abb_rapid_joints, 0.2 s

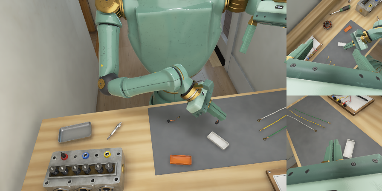R joints 52 7 -61 105 -159 75 -18, 442 152 88, 26 74 -62, 95 -32 0, 1. L joints 81 58 -30 130 131 -121 -127, 438 227 335, 54 -34 -77, -74 -63 -23, 110. Torso joints 304. Camera 928 -3 705, -68 -14 -72, -8 99 -11
T_ROB_R: MoveAbsJ [51.7,7.2,-61.0,104.9,-158.9,75.4,-17.7], vmax, fine, tool0;
T_ROB_R: g_MoveTo 1.3;
T_ROB_L: MoveAbsJ [81.1,58.1,-29.7,130.2,130.6,-121.4,-127.2], vmax, fine, tool0;
T_ROB_L: g_MoveTo 110.0;
Set_torso [303.9];

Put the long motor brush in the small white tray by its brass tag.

T_ROB_R: MoveAbsJ [51.9,8.0,-59.9,102.5,-156.1,73.5,-20.1], vmax, fine, tool0;
T_ROB_R: g_MoveTo 0.0;
